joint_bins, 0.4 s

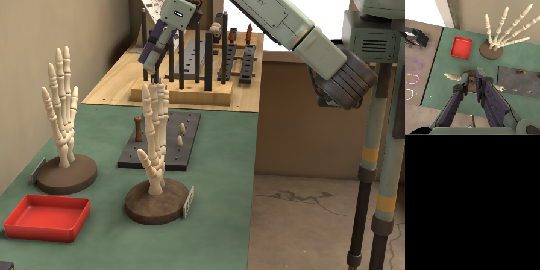R joints -90 107 50 89 77 101 -21, 643 322 1149, 46 4 -89, 19 -98 5, 13. Torso joints 589. Base. Camera 386 1456 1491, 12 -91 -40, -99 -14 1

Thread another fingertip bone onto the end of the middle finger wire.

125 123 129 136 129 125 126 16 128 128 128 128
